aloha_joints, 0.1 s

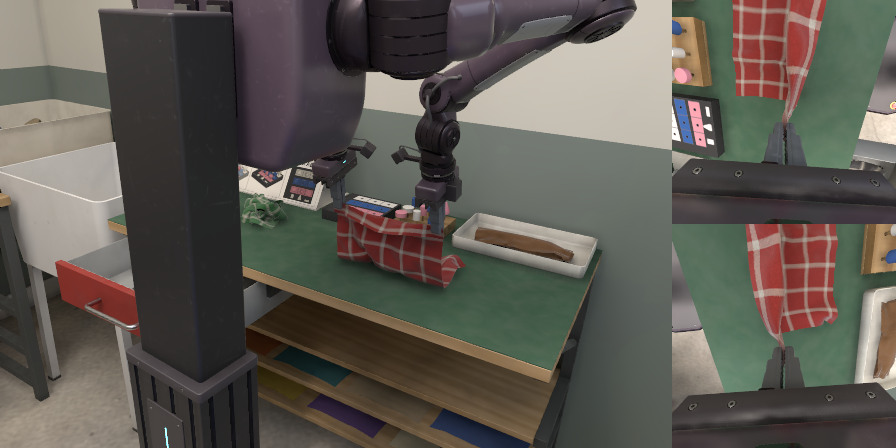R joints 100 30 -127 113 -54 -17 76, 439 -123 975, 23 1 -97, 97 4 23, 2. L joints 100 29 -128 114 -55 -18 83, 430 120 974, 23 1 -97, -97 -4 -23, 2. Torso joints 875. Base. Camera -536 -554 1404, 76 53 -38, 58 -81 2
[1.749, 0.506, -2.226, 1.997, -0.956, -0.314, 1.448, 0.02, 1.747, 0.531, -2.223, 1.977, -0.935, -0.298, 1.323, 0.02, 0.875, 0.000, 0.000, 0.000]

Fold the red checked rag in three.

[1.650, 0.509, -2.219, 2.034, -0.961, -0.463, 1.474, 0.00, 1.645, 0.562, -2.209, 2.024, -0.928, -0.453, 1.323, 0.00, 0.875, 0.000, 0.000, 0.000]
